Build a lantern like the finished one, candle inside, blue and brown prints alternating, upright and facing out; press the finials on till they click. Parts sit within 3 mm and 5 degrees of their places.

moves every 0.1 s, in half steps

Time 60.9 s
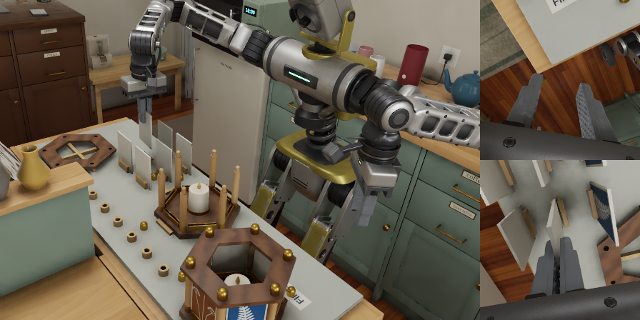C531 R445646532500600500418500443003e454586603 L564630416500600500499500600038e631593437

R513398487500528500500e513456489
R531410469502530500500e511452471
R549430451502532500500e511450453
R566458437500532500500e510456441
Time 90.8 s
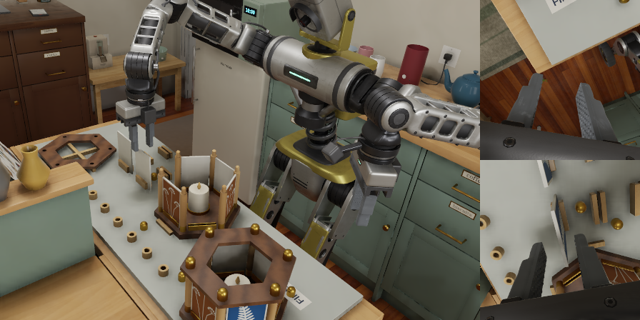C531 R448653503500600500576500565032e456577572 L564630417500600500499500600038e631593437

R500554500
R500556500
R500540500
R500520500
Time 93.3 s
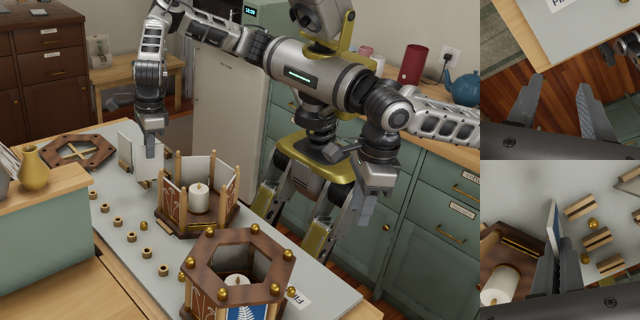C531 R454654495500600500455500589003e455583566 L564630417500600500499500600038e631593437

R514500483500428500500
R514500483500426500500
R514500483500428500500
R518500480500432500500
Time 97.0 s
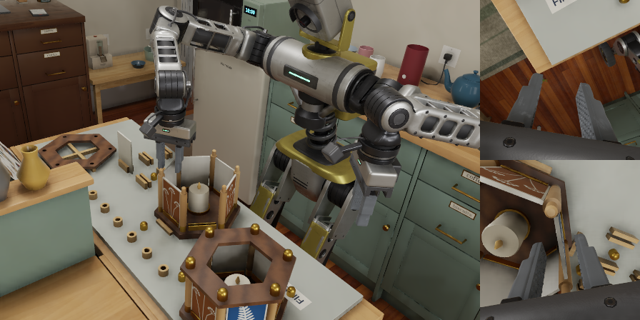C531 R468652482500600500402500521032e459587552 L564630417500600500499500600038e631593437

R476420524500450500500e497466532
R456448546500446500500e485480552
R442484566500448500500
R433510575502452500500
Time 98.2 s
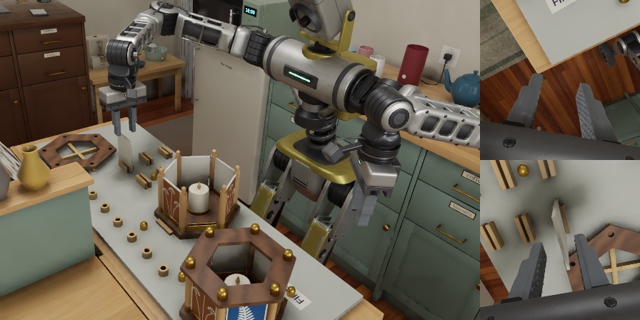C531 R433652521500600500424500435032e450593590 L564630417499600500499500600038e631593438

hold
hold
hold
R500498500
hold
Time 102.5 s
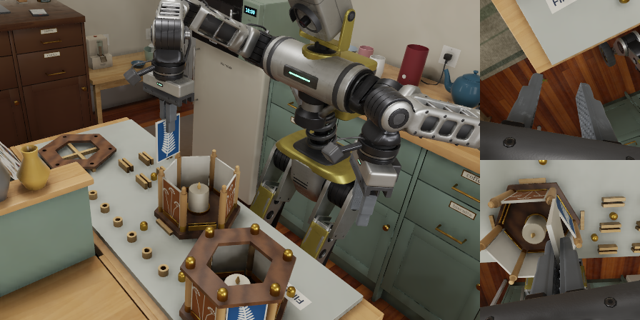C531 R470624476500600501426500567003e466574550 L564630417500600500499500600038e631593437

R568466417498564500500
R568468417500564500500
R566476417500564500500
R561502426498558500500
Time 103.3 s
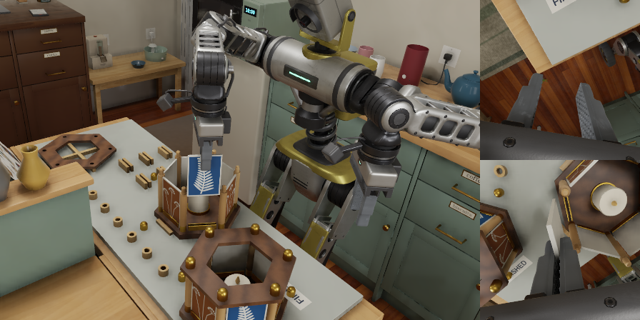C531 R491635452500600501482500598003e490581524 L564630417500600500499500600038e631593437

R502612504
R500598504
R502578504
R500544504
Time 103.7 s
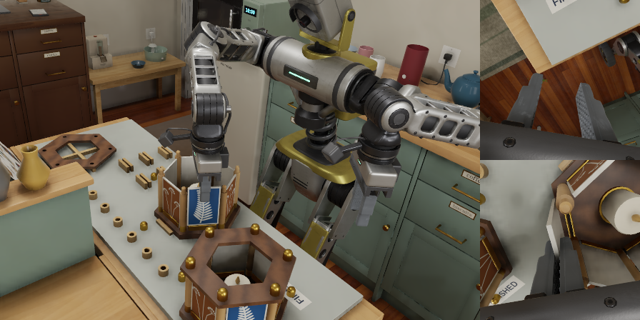C531 R491654453500600500481500598003e485588524 L564630417500600500499500600038e631593438

R500516502
hold
hold
R500498500
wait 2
R500496500
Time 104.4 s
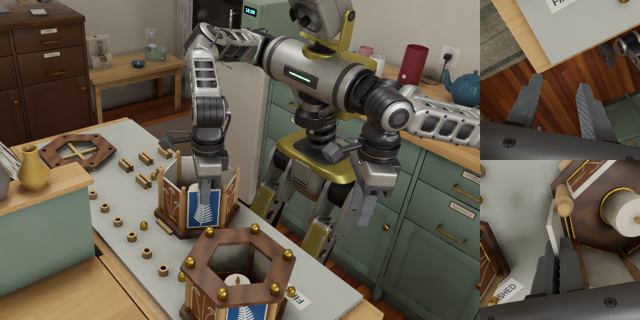C531 R491655453500600500481500598003e485589524 L564630417500600500499500600038e631593437

hold
hold
hold
R501504506
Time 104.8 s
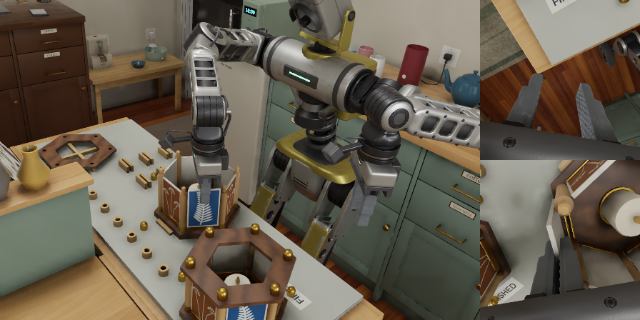C531 R491654453500600500481500598003e485589524 L564630417500600500499500600038e631593437

R501508514
R500506516
R497504514
R497504508
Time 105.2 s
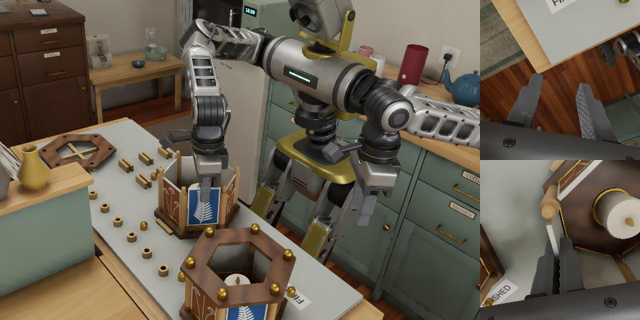C531 R491656456500600500481500598003e482587526 L564630417500600500499500600038e631593437

R498506504
R500510502
R500514500
R500516500
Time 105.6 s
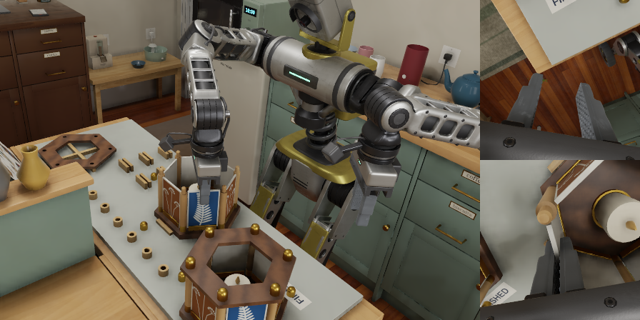C531 R491658456500600500481500598003e481588526 L564630417500600500499500600038e631593437

R500514500
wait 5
R500502500
hold
hold
R500502500500500500529
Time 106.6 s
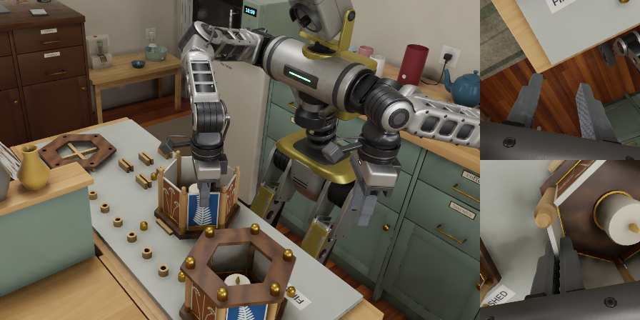C531 R491659456500600500481500598003e481589526 L564630417500600500499500600038e631593437

hold
hold
hold
hold
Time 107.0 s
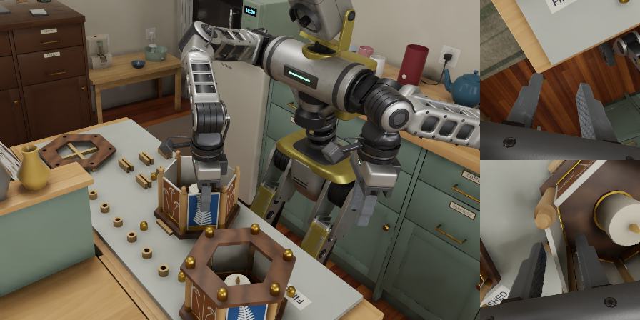C531 R491659456500600500481500598032e481589526 L564630417500600500499500600038e631593437

hold
hold
R496470502500492500500
R493438507500486500504
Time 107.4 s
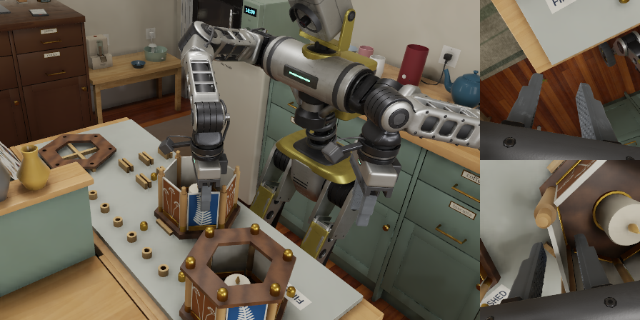C531 R491658457500600500479500598032e481588526 L564630417500600500499500600038e631593438

R487414513500480500500
R482410522500476500503
R462426538500470500500
R445452556500468500500
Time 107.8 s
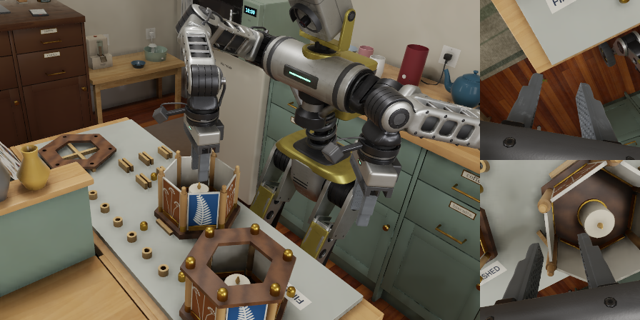C531 R486640461500600500462500593039e478579533 L564630417499600500499500600038e631593437

R432490567500470500500
R428518569500474500504
R428534569502476500500
R428536569502476500503
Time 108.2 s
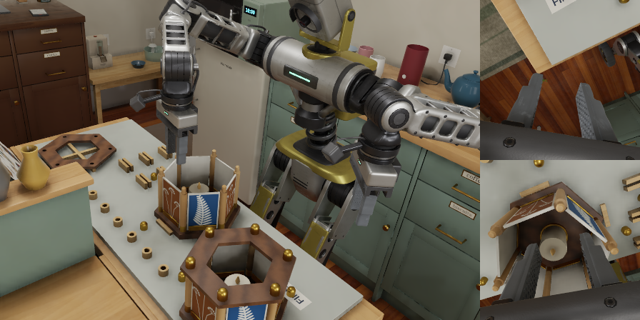C531 R471641476500600500444500583043e465579547 L564630417499600500499500600038e631593438

R429536571500476500500
R429538571500478500500e462512568
R428538569500478500500
R428536567500476500504
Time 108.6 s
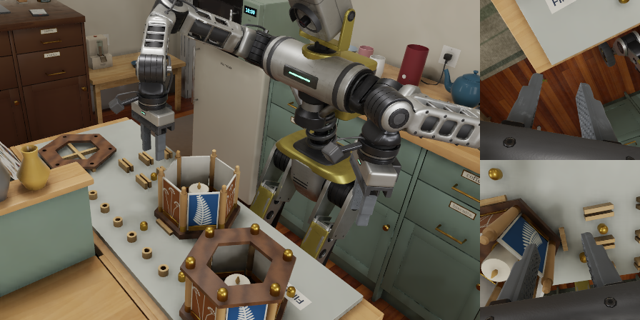C531 R456649491500600500431500572046e457582562 L564630417499600500499500600038e631593438

R428536569500476500500
R427536572500478500500
R429536571502478500500
R428536569502476502504
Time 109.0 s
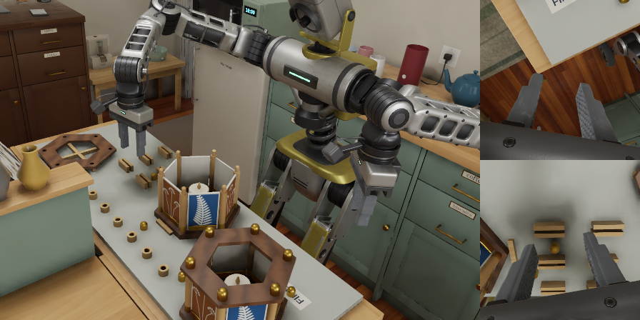C531 R440657506500600500420501559050e451588575 L564630417499600500499500600038e631593438

R428534569500476502500
R428536569500476500500
R428536569500476500500e494522541
R430536565500478500504e497518534
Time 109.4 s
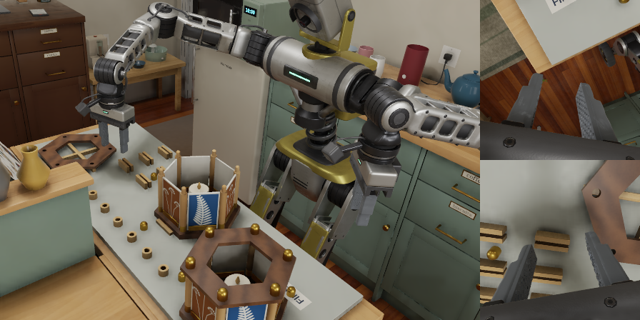C531 R425665520500600500410500544054e449593586 L564630417499600500499500600038e631593438

R434532549500480500500
R445530532500482500500
R467518513
hold
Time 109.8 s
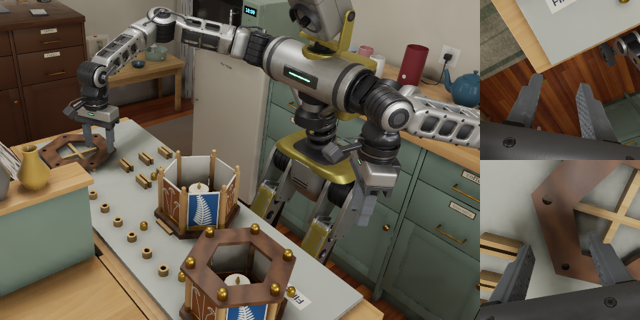C531 R414671528501600500406501533058e449597588 L564630417500600500499500600038e631593437

R500500498500500502500
hold
R500504500
R500520500
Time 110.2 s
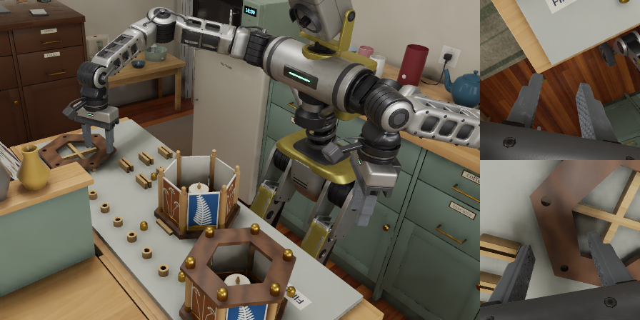C531 R413671528500600500406500533058e449597588 L564630417500600500499500600038e631593437

R500538500
R500542500
R500532500
R502516500
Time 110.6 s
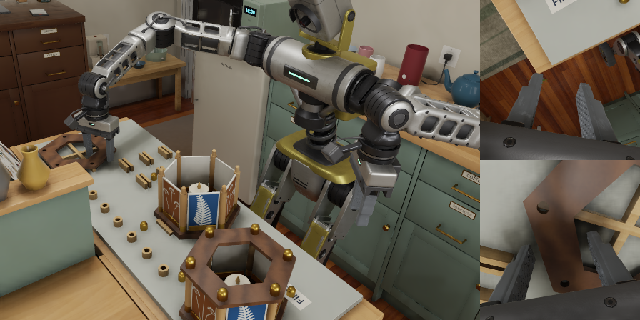C531 R413679528500600500406500533058e448601587 L564630417500600500499500600038e631593437

hold
R500500500
R500500500500500500472
hold
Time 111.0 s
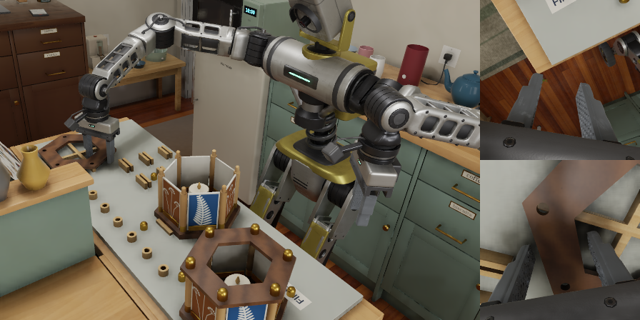C531 R413679528500600500406500533053e448601587 L564630417500600500499500600038e631593437

hold
hold
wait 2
R500480500
R500458500
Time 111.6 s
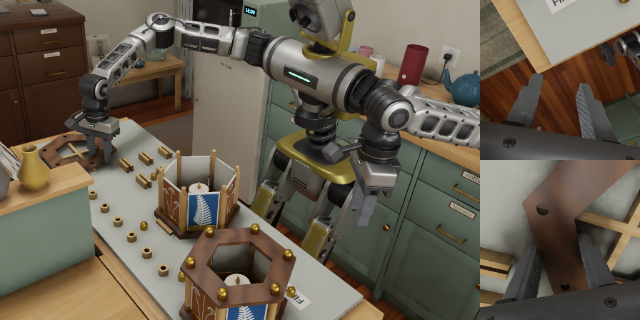C531 R414678528500600500406500533039e448600587 L564630417500600500499500600038e631593438

R500428500
R502408500
R506396495
R517398488
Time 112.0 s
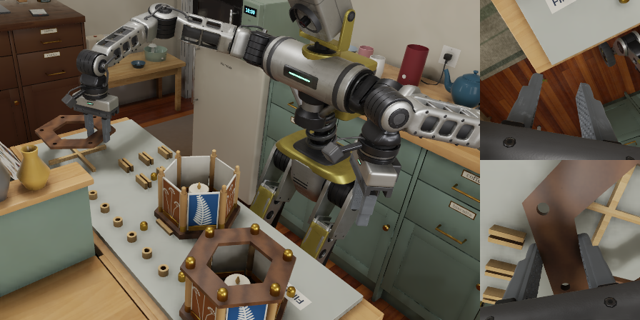C531 R414660527500600500406500533039e450594590 L564630417500600500499500600038e631593437

R542414474e510456495
R564436458e511458487
R579462448
R589484443
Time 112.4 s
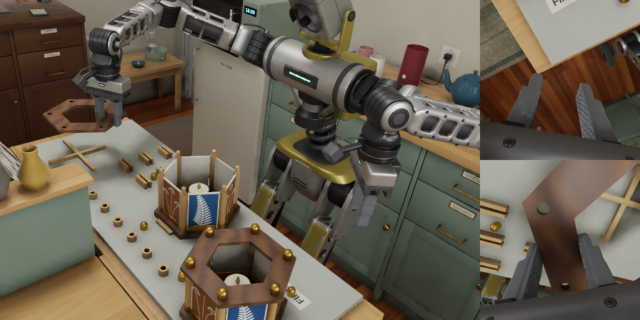C531 R426646520500600500406500533039e451585587 L564630417500600500499500600038e631593437

R591494441
R593496441
R593496441
R590496439e513480446
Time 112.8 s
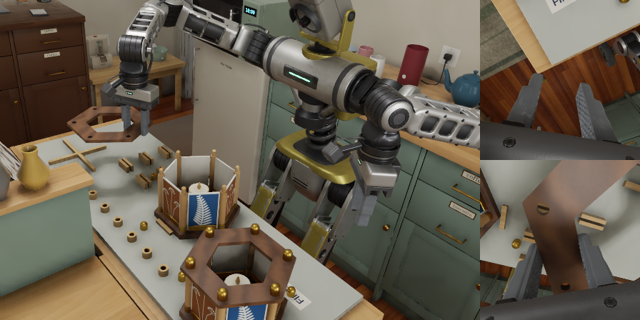C531 R446645507500600500406500533039e453583579 L564630417500600500499500600038e631593437

R590496439e516478440
R591494441
R591494441
R591496441
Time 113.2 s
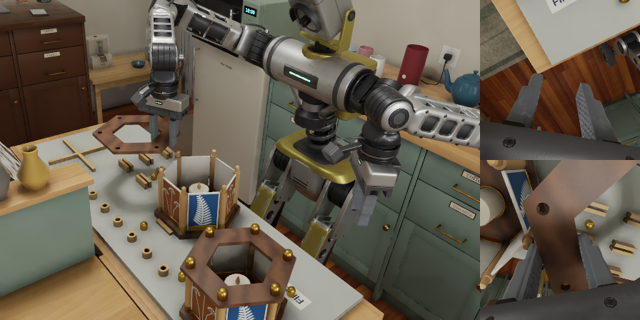C531 R465644495500600500406500533039e457579565 L564630417500600500499500600038e631593437

R591496441
R591494441
R591494441
R593496441500498500500e549490429
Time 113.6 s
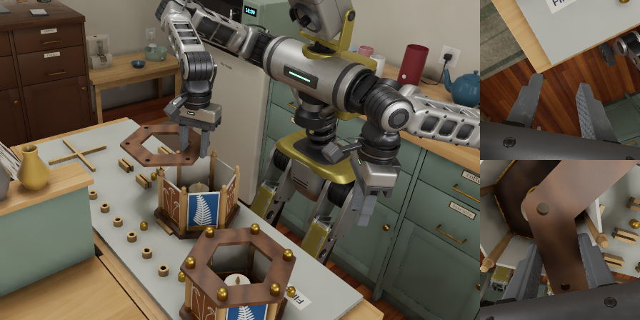C531 R485643482500600500406500533039e464577550 L564630417500600500499500600038e631593437

R591496441e555492428
R587498443
R564516458
R538532474
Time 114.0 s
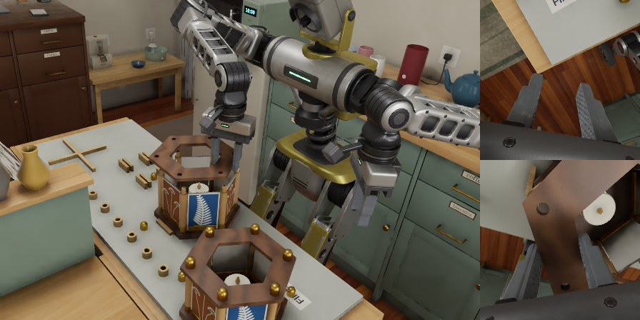C531 R503644471500600501405500532039e475577536 L564630417500600500499500600038e631593437

R513526491
R502508498
hold
hold
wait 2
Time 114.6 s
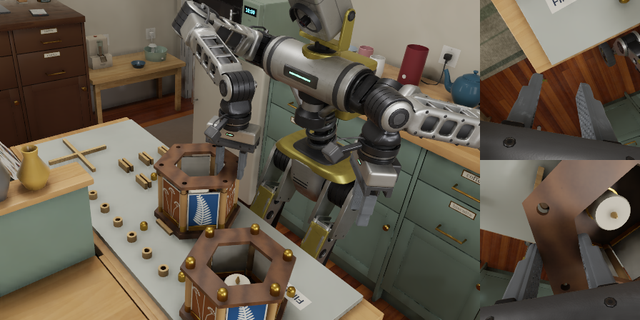C531 R505647469500600500405500532039e476579534 L564630417500600500499500600038e631593438

R500502500
R498504500
R498512500
R500518500
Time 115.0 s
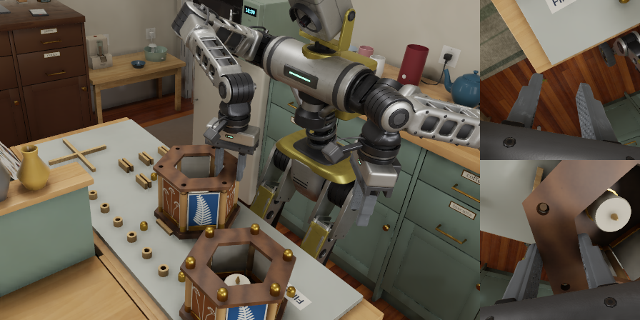C531 R504649469500600500405500533039e476579534 L564630417500600500499500600038e631593437

R500522500
R500518500
R500510500
hold
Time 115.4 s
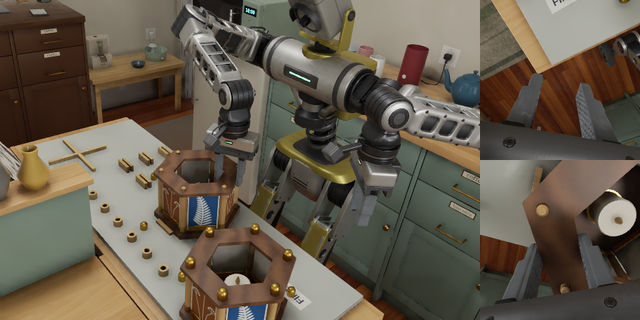C531 R504652469500600500405500533039e476581534 L564630417500600500499500600038e631593437

hold
hold
R500500500500500500519
hold
hold
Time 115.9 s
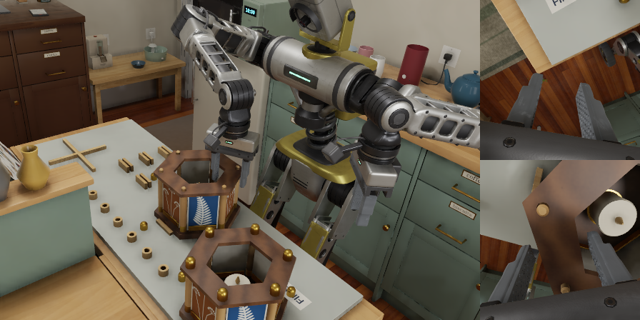C531 R504652469500600500405500533058e476581534 L564630417500600500499500600038e631593437

hold
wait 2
R491472493492490503497
R478446484484480506493
R450438479475470507500
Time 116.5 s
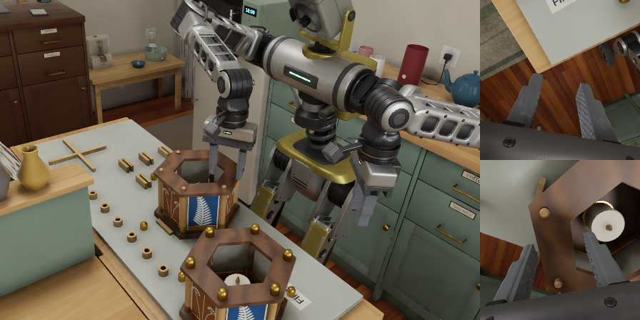C531 R501644467498600492403500523051e475578536 L564630417499600500499500600038e631593437

R424450479470464505496
R404470485470464503500
R399488490472466501497
R397496492474470501500
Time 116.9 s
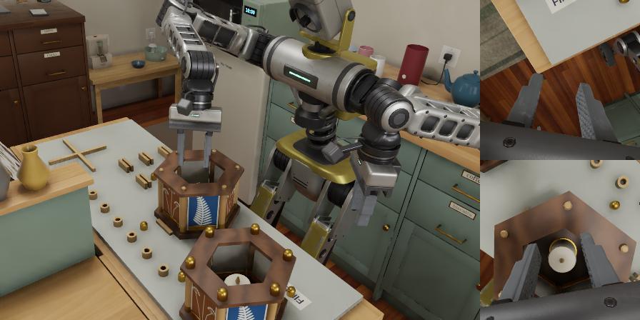C531 R481639464501596471400500497044e464580548 L564630417499600500499500600038e631593437

R397496492476470498496
R397498492474468497500
R399504494474468497495
R411526495471464495500
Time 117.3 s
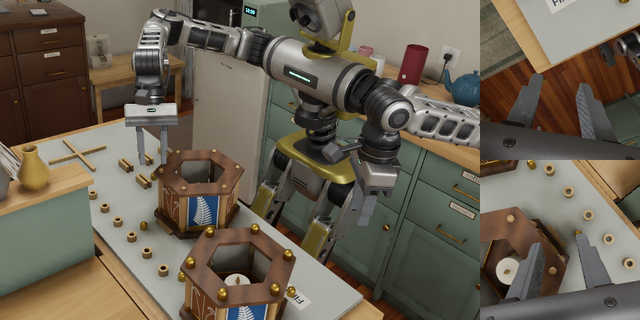C531 R459639462512588454403500475035e455590559 L564630417499600500499500600038e631593438

R429552495469460491497
R457580496471462489500
R484594498473466489496
R502600498475468488500
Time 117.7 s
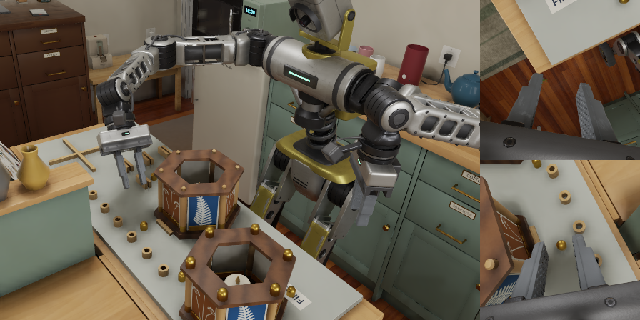C531 R452656462533575443413501450028e451610563 L564630417499600500499500600038e631593438

R506598499477470488500
R508586499481474488500
R506570501485478489500
R504540500
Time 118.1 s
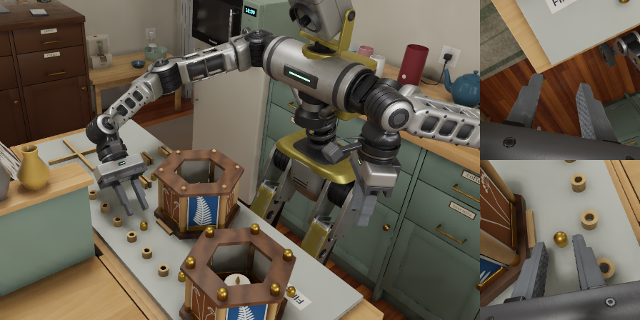C531 R453673462549564442424500436028e455626559 L564630417500600500499500600038e631593437

R502514500498496500497
R500498500500498502497
hold
R500500500500500500500
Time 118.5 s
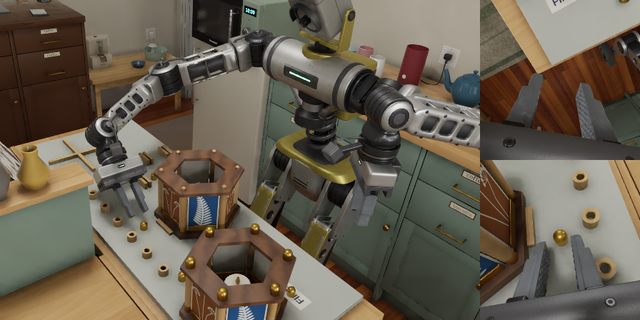C531 R453674462550565442424500435025e456627558 L564630417500600500499500600038e631593438

hold
R500500500
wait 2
R509510489
R518522478
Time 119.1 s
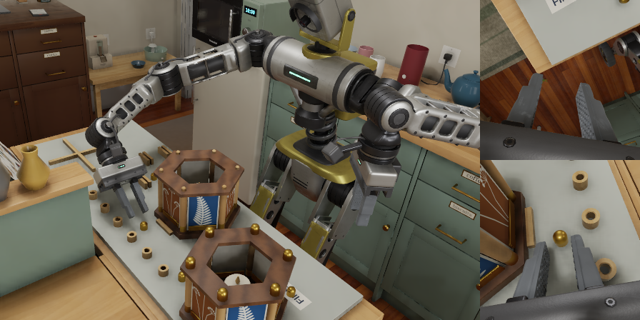C531 R454674461550564442424500435025e456627558 L564630417500600500499500600038e631593437

R520526478
R513518485
R507510491
hold
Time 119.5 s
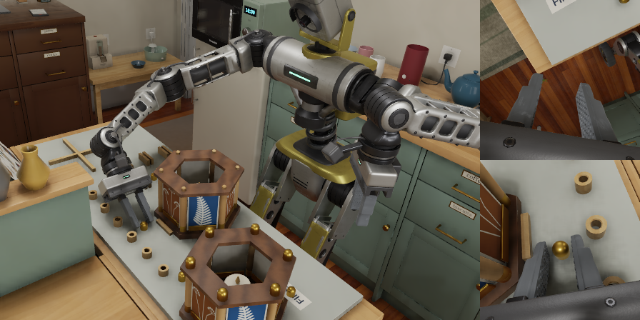C531 R457678458550564442424500435025e458629554 L564630417500600500499500600038e631593437

hold
R500500500500500500483
hold
hold
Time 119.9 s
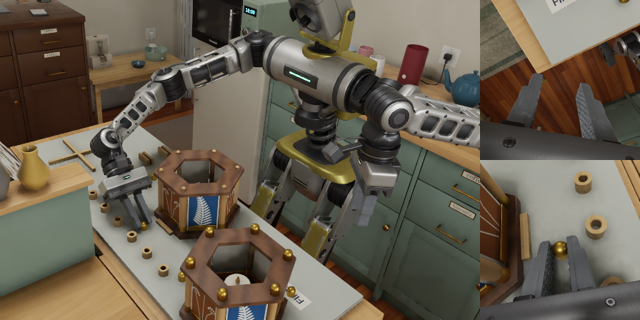C531 R457679457550565442424500435017e458630554 L564630417500600500499500600038e631593438

hold
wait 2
R500478500
R500454500
R498430500e483460514
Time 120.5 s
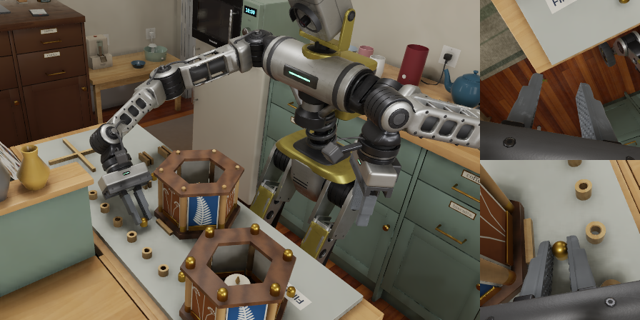C531 R457674457550565442424500435017e457627555 L564630417500600500499500600038e631593437

R500414502e481452514
R500404500e485448510
R502402502
R509404513
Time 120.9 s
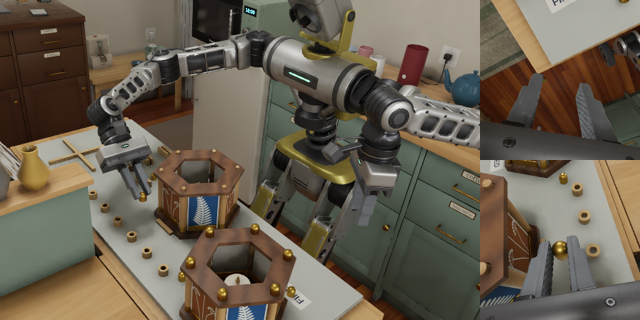C531 R457655458550565442424500435017e454617557 L564630417500600500499500600038e631593437

R517410526
R531428547
R542454560
R533494551
